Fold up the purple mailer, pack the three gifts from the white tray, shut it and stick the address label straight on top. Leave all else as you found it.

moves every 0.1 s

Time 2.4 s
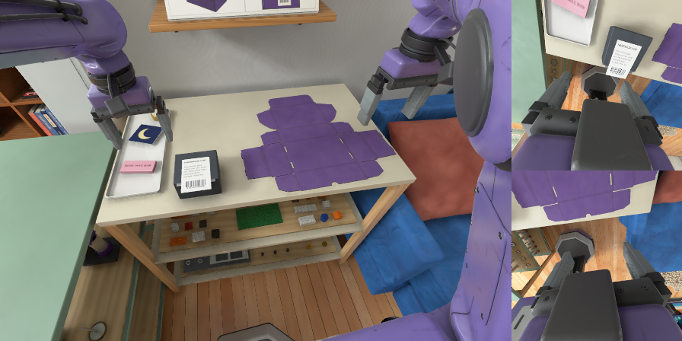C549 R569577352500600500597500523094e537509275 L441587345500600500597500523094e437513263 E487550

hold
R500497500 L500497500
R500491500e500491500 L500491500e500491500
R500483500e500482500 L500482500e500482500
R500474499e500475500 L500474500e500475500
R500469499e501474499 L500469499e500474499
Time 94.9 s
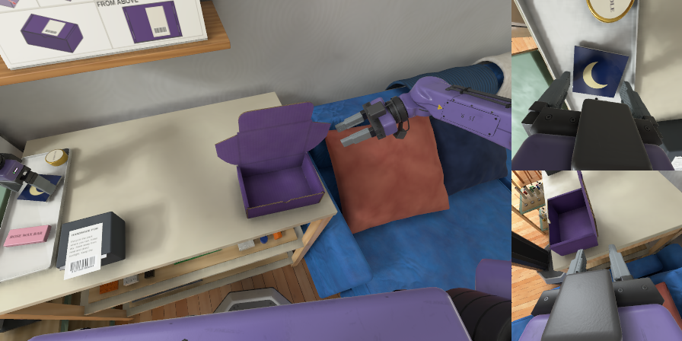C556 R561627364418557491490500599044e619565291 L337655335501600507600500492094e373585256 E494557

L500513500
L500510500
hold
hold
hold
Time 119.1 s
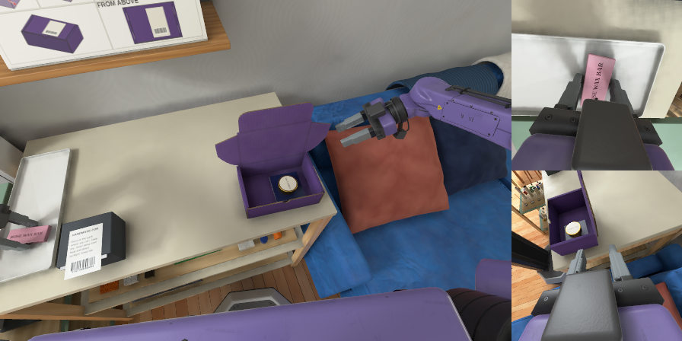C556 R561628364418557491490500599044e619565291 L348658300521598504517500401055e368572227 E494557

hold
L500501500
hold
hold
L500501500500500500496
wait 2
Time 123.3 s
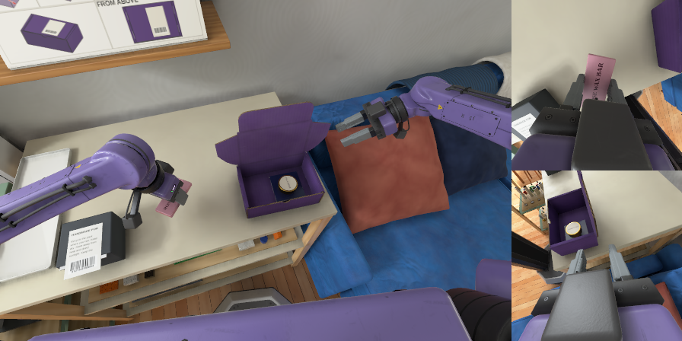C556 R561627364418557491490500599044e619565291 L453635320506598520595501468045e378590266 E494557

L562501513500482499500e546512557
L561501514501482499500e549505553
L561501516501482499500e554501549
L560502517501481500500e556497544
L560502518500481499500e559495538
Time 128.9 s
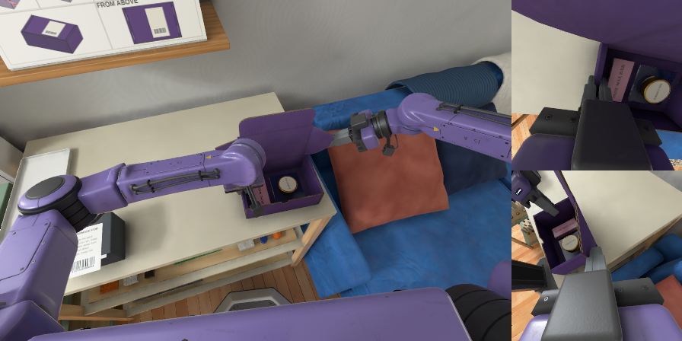C556 R549629357422561514518500598000e626562280 L492648332494597525598500522009e413597296 E494557

R475499475498527496500
R471499482498526497500
R472498490498524497500
R475498496498521498500
R476499501498518497500
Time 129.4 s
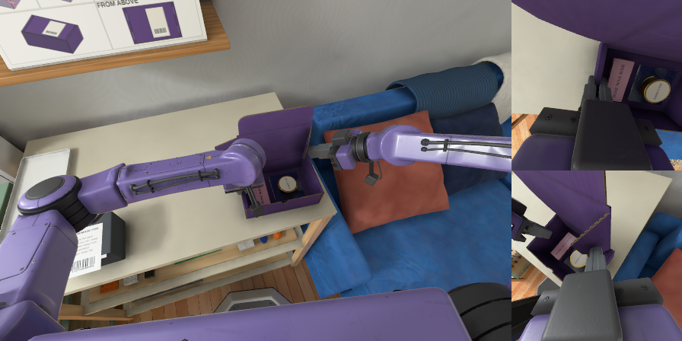C556 R537628349437565542556500583000e622545278 L492648332494597525597500522009e414597296 E494557

R476500506497516497500
R476501513497513497500e421450531
R477502519498511497500e436473524
R482501519499507498500e457488517
R487501515
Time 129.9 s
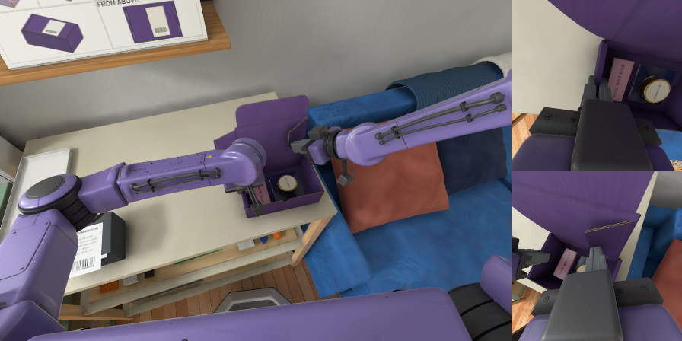C556 R528628354449569551571501571000e590522291 L492647332494597525597500523009e415597296 E494557

R493500509
R498500503 L501500499
R507500493501498500500
R516499483501495501500
R524499478502492502500
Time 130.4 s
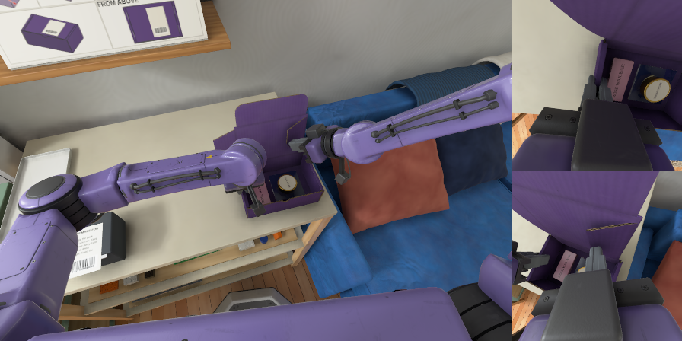C556 R528628354449569551570500571000e592523291 L492647332494597525597500524009e415597295 E494557

R528500480502489503500
R527501488502486503500
R525501495502484502500e580580460
R525501500502482502500e563585460
R527501502501482502500e541575466
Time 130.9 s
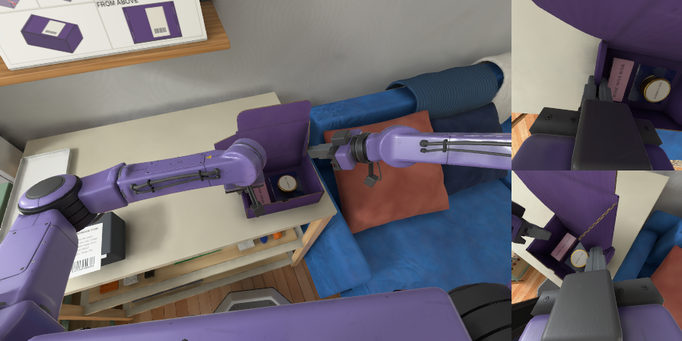C556 R539628349436565540553500585000e625549275 L492647331494597525597500523009e414597296 E494557

R527502502501480501500e522553478
R520505498500478496500
R511510493499476489500
R502514489498474483500
R498516487498474480500
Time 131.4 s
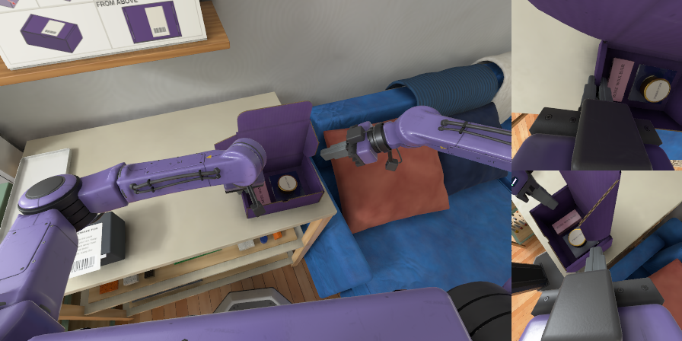C556 R547630348431570519524498597000e628558275 L492647332494597525597500523009e414597296 E494557

R497516487498473479500
R498515487499474480500
R499513490499477483500
R499511492499482486500
R499506495499489491500
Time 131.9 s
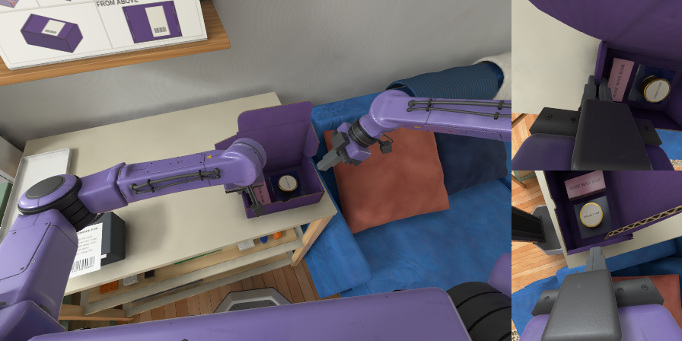C556 R547637343453588493484499599000e616548289 L492647331494597525597500523009e414597296 E494557

R500502498
hold
hold
hold
hold
R499500499
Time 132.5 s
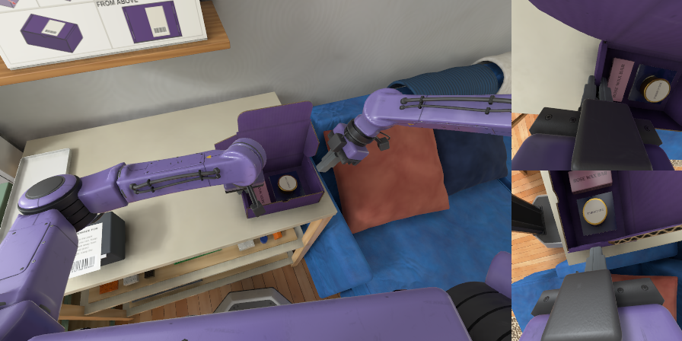C556 R547638342459590490477501597000e614547290 L492647332494597525597500523009e414597296 E494557

hold
hold
hold
R500500500500500500540 L500500500500500500517
R500500500500500500540
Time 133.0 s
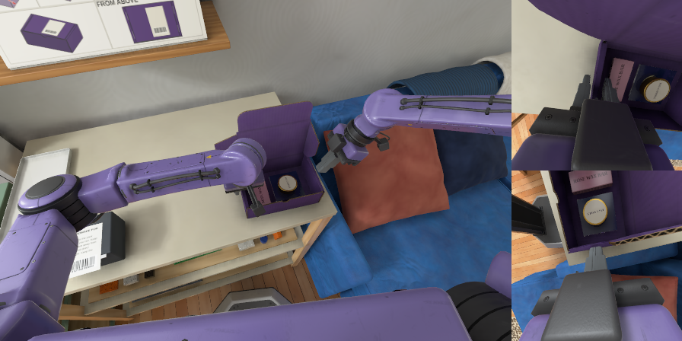C556 R547638342459590490477501597015e615547290 L492647332494597525597500523026e414597296 E494557

R500500500500500500540
R500500500500500500540
R500500500500500500540
R500500500500500500525
hold
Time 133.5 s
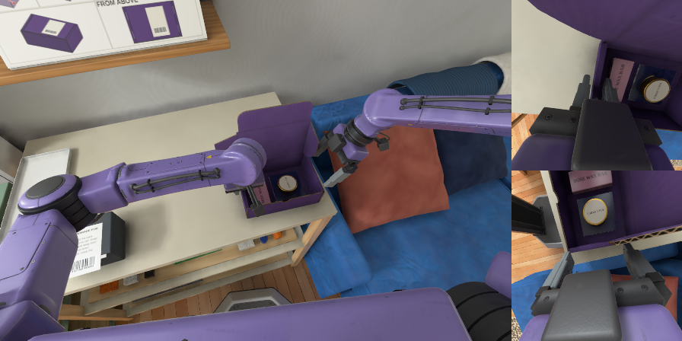C556 R547638342459590490477501597094e615547290 L492647332494597525597500523026e414597296 E494557

hold
R500501500 L500493500
R500504500 L500480500
R500509499 L495470500503505499500e491486501
R500513499 L487466499506512497500e476492492
R499514499 L479472499510520495500e463502480
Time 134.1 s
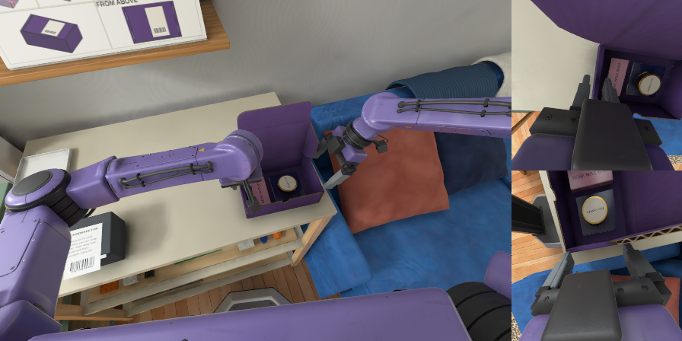C556 R547640342459590490477501597094e614548291 L491640331496596527598499519026e410593295 E494557

R499512500 L474480498512525493500e453510468
R499508500 L472487498513528493500e449513459
L473491499514529493500
L476492503514529493500
L480493506514529493500
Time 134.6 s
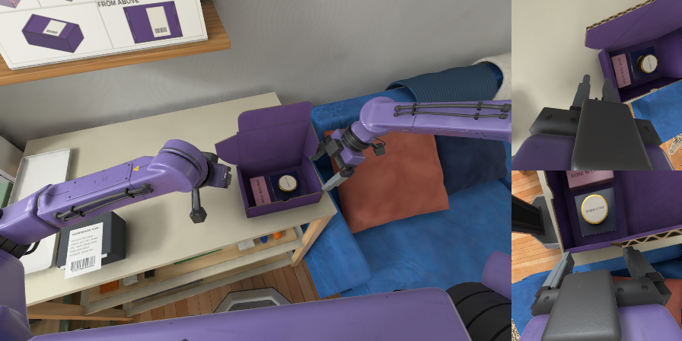C556 R547643342458590489477501597094e614549293 L479631331524587543595488473026e389597278 E494557

L483494508514529493500
L486495511514529492500e473495459
L489495513514529492500e480496466
L490496514514529492500
L491496515515529492500
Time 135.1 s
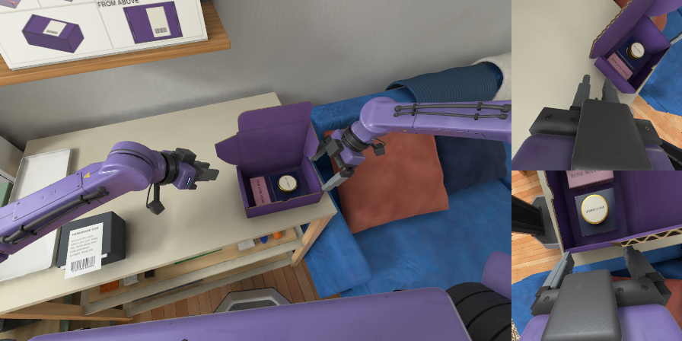C556 R547643342458590489477501597094e614549293 L472629336554572543571488431026e377595260 E494557

L491496516515529492500
L492496515514527493500e500505495
L494497512512523494500e503509499
L496498508508516496500
L498499504505509498500
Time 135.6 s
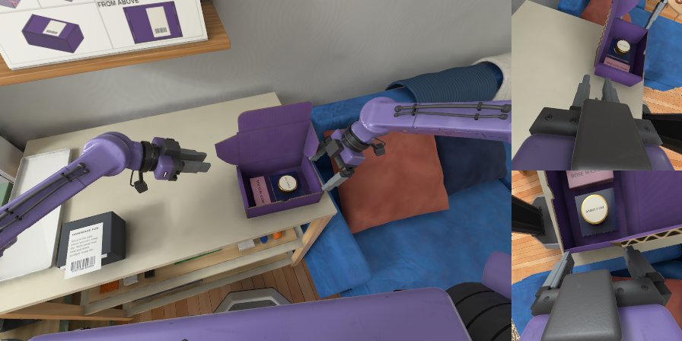C556 R547643342458590489477501597094e614549292 L469627341575558531539499408026e376596258 E494557

L500500502
hold
hold
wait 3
L500501502
hold
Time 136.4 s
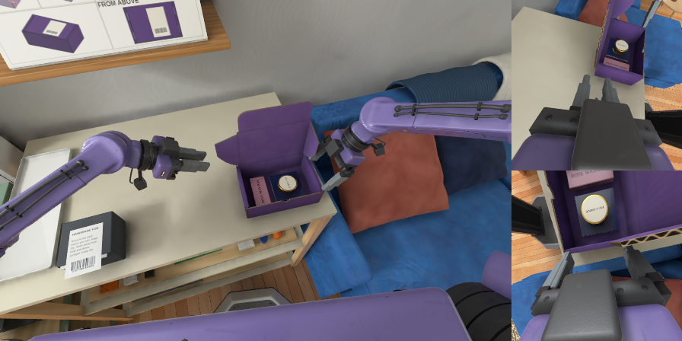C556 R547643342458590489477501597094e614549293 L469627341576557530536501407026e376597258 E494557

hold
hold
L499502510499500500474
L499502518
L500502523
L504502522
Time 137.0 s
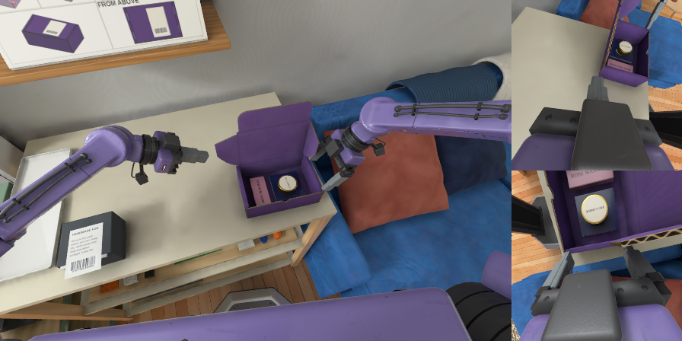C556 R547643342458590489477501597094e614549293 L468628345577557529536500407000e379598262 E494557

L511502517
L518502511e511508514
L523501507e511508513
L524500503500498500500e509506510
L520500489500491502500e498497499
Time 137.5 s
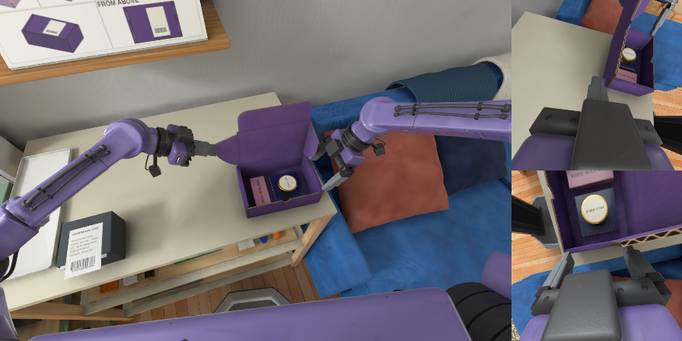C556 R547643342458590489477501597094e614549293 L475628351577557529536500407000e384601268 E494557

L516501474499483503500e489493487
L517501468498477504500e490495487
L523501472497474503500e500504497
L528500481497472503500e514516510
L531501487497472503500
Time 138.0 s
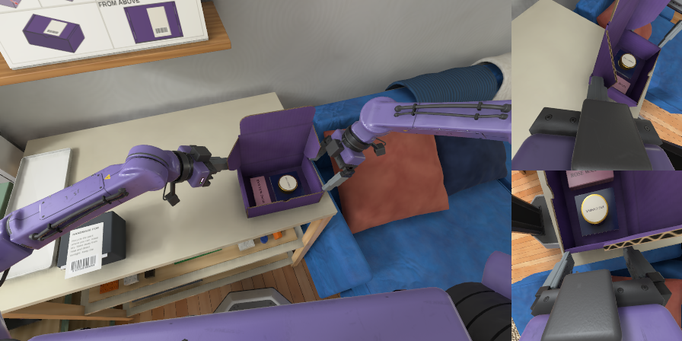C556 R547643342458590490477501597094e614549293 L485628340559562551565500424000e382601266 E494557

L532499497497471502500
L531499504497472502500
L530499512497474502500e554526535
L528500519497477502500e556520532
L523501526496482502500e550512527
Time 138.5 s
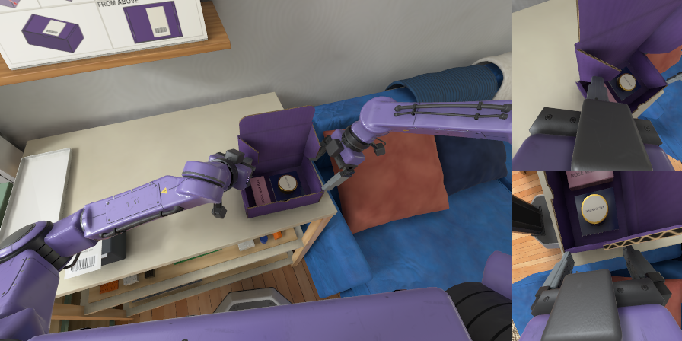C556 R547643342458590490477501597094e614549293 L498628342531567568591500458000e403613281 E494557

L517501530496487502500e539503522
L509500526498493501500
L505500519
L502500511
L501501503
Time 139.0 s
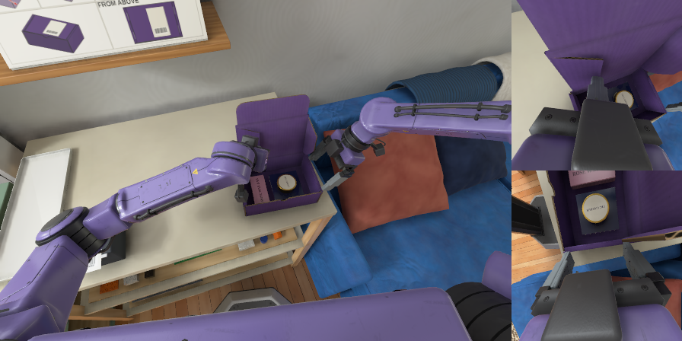C556 R547643343458590490477500597094e614549292 L502628352522569569595500469000e414613287 E494557

L497501489501502500500
L493501477501505499500e482504487
L486501471502509499500e470503481
L480501472502513499500e460497476
L473502477503519498500e446486468
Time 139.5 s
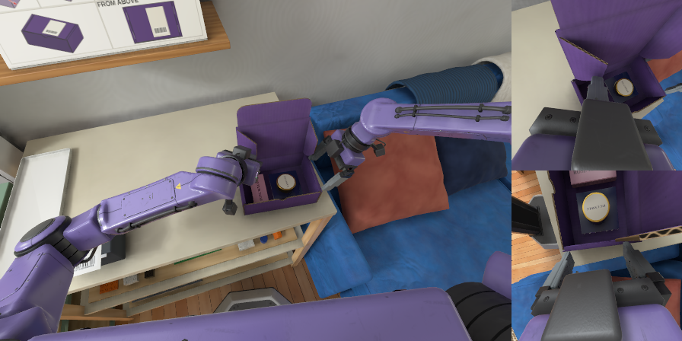C556 R547643343457590491477499597094e614549292 L498627342530567568592500460000e404613281 E494557

L468501483503525498500e440476461
L467500488503524499500
L472495490502520500500
L486484490500514506500
L499471489499511513500
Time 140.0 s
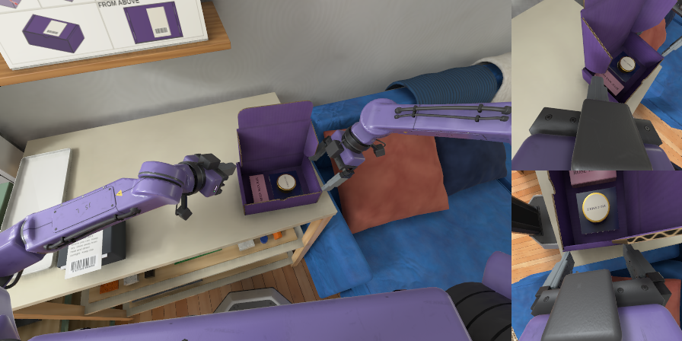C556 R547644343458590491477499597094e615549292 L486626336550565557574502433000e384602268 E494557

L509458487498510522500
L514450486498510527500e529462555
L517445489497511530500e541450561
L519445497497511532500e549439558
L523451514498511532500e559434551
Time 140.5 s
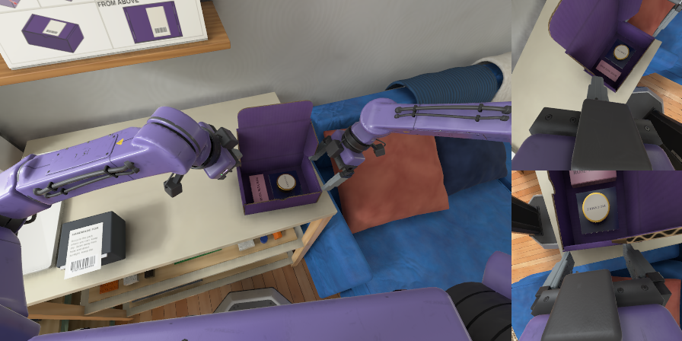C556 R547643342458590491477499597093e615549292 L491604330529583548556526421000e397583290 E494557

L527460530498511531500e566440540
L529469543498510528500e568452529
L528475548498509525500e568463520
L524481545499508521500e563475513
L519486537499506517500e552485507
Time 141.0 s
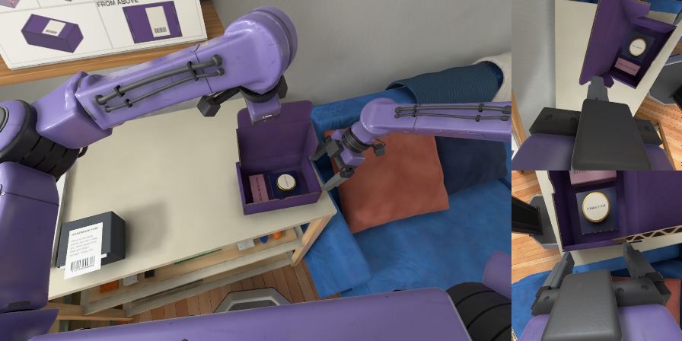C556 R546643342458590491477499597093e614549292 L503589347497590543527542413000e426561304 E494557

L512492523500504510500e532492503
hold
L500500504
hold
hold
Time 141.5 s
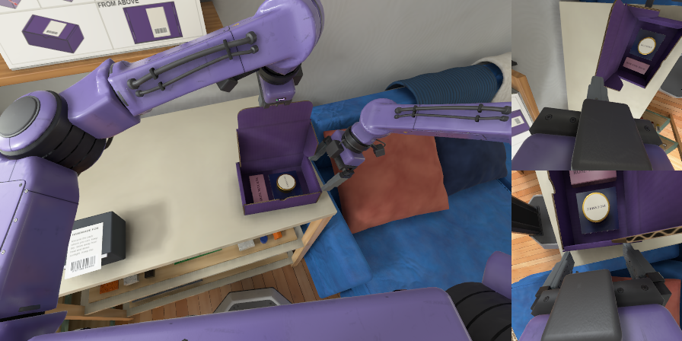C556 R547644342458590491477499597093e615549292 L506587353490590543520544412000e435559304 E494557

L501501501500500500500
hold
L500503505499501500528
L498508512498503500500
L497517514497504500500
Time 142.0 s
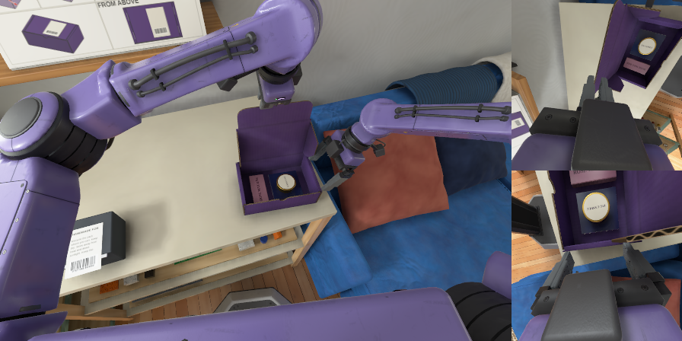C556 R546644343457590491477499597094e614549292 L506588354491590542519543412027e435560305 E494557

L498528511498503500500e497521502
L499535508501502500500e495526502
L499538507503501500500e496527502
L499532507505500501500e495523501
L499522505508500501500
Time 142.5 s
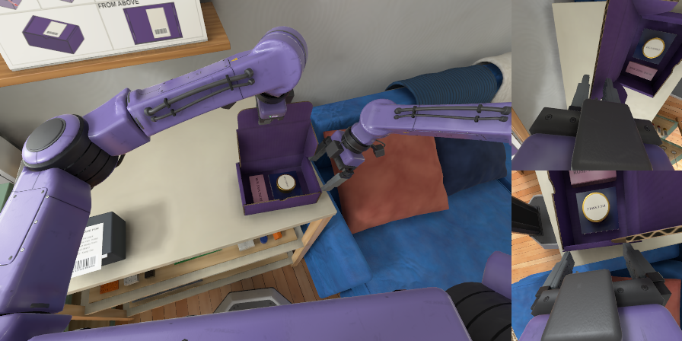C556 R547644342458590491477499597093e614550292 L506602358492590544516544412028e433571305 E494557

L500511503514500502500
L500504500520500503500
Re497499503 L500502499524500505500e494503499
L500502500526500505500
L500502500526500505500
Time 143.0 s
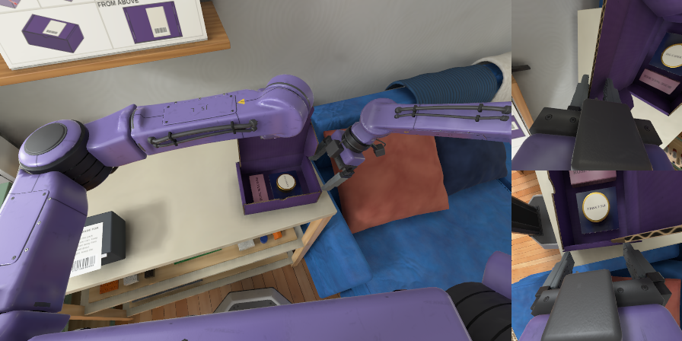C556 R547643343458590491477499597094e614549292 L506603358487571569513570430030e430573305 E494557

Re497499503 L500503500527500505500e500504500
L500503500527500505500
L500503500527500505500
L500504500526500505500e508508500
Re499502502 L500504500526500505500e509510501
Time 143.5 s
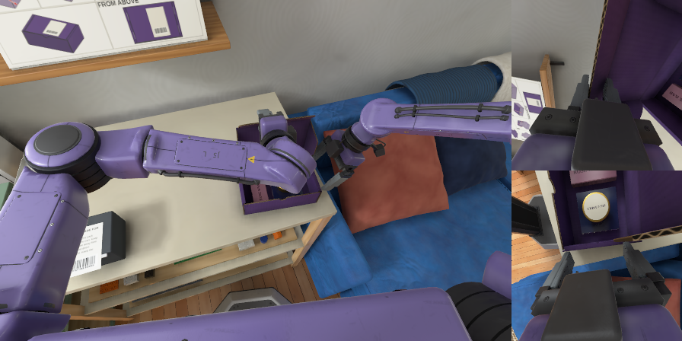C556 R547644343458590491477499597094e614549293 L506604357483535592507594466030e432575305 E494557

L500504500526500505500e511513500
L500505500526499505500
L500504501526499505500
L500505501527500505500
L500505500525500505500
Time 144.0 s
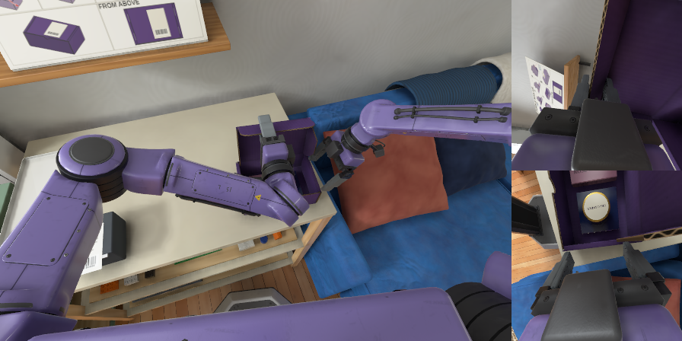C556 R547644343458590491477499597094e615550293 L506605356482498598500600502029e437581305 E494557

L500505500521500505500
L500504501515500503500
hold
hold
hold
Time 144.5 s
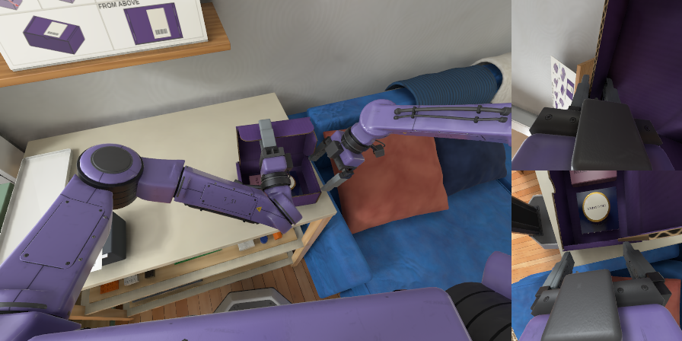C556 R547644343458590491477499597094e615550292 L506606355483472594495596528029e440586304 E494557

L500499499493500499515
L501497496486500498500
L501494491478500496500
L502492488473500495500
L502488487470500495500e488497500
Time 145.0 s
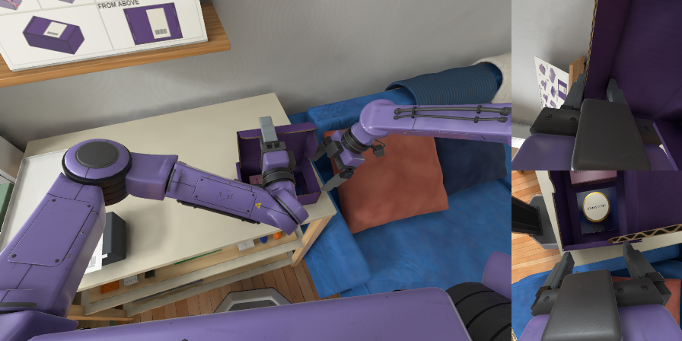C556 R546644343458590491477499597093e614550292 L507604352482496598500600504044e436583305 E494557

L503485488469500495500
L502481489469500495500
L502479490469500494500
L502479492470500494500e498482502
Re497502503 L501481495471500495500e499468502
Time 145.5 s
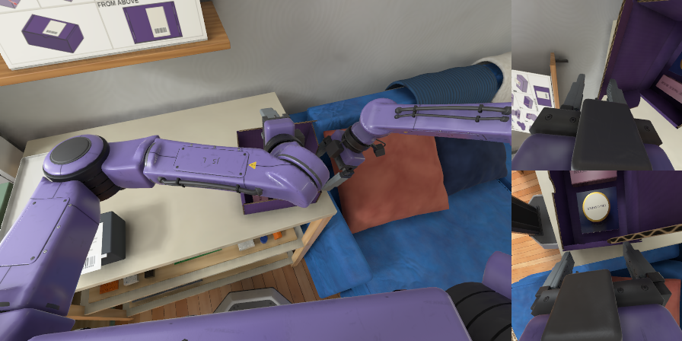C556 R547644343458590491477499597094e615550292 L508596347484540590507592460044e433579305 E494557

Re497501504 L500484502472500495500e498465501
Re497498504 L498487511471500495500e499477500
L497493516472500495500e503490500
Re497499503 L497498518475500495500e505499500
L497510518478500496500e507508501
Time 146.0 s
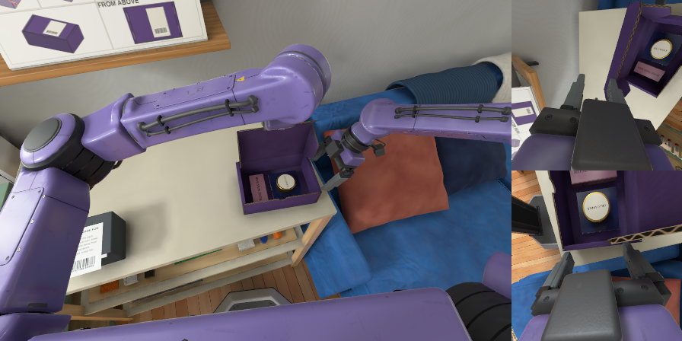C556 R547644342458590491477499597093e615550292 L507589350489579560514561422044e433570305 E494557

L497520517479500496500
L499528510481500497500
L500529501482500497500
L501530494483500497500e504513500
L501530492483500497500e502515499
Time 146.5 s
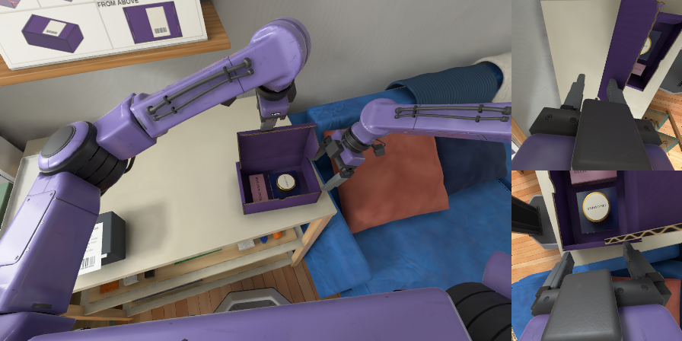C556 R547644342458590491477499597094e615550292 L507599353493593536517536408044e436575305 E494557

L502531491484500497500e502515499
L502531489485500497500e501514499
L503529484e499515499
L503527480e494516498
L504525477503500501500e490516497
